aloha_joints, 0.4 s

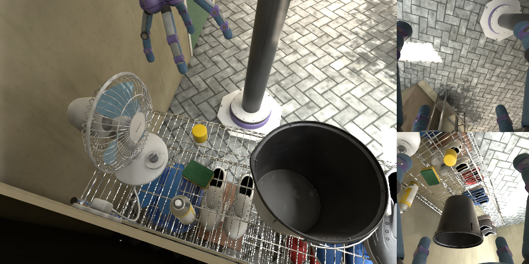R joints -8 139 107 -46 60 81, 558 -379 354, 26 25 -93, 0 97 25, 195, tips 0 -110 179, 109 0 179, 0 109 179, -109 0 179. L joints 24 139 127 -69 102 -99, 328 363 441, 0 0 -100, 0 -100 0, 195, tips 0 110 179, 110 0 179, 0 -110 179, -110 0 179. Camera 1050 -326 759, -49 -6 -87, 2 100 -8
[0.420, 2.427, 2.217, -1.204, 1.789, -1.720, 1.00, 0.000, 0.110, 0.179, 0.110, 0.000, 0.179, 0.000, -0.110, 0.179, -0.110, 0.000, 0.179, -0.139, 2.431, 1.875, -0.807, 1.054, 1.409, 1.00, 0.000, -0.110, 0.179, 0.109, 0.000, 0.179, 0.000, 0.109, 0.179, -0.109, 0.000, 0.179]

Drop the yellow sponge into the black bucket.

[0.421, 2.423, 2.217, -1.205, 1.791, -1.719, 1.00, 0.000, 0.110, 0.179, 0.110, 0.000, 0.179, 0.000, -0.110, 0.179, -0.110, 0.000, 0.179, -0.297, 2.444, 1.952, -0.474, 0.530, 1.198, 0.90, 0.000, -0.098, 0.179, 0.097, 0.000, 0.179, 0.000, 0.097, 0.179, -0.097, 0.000, 0.179]
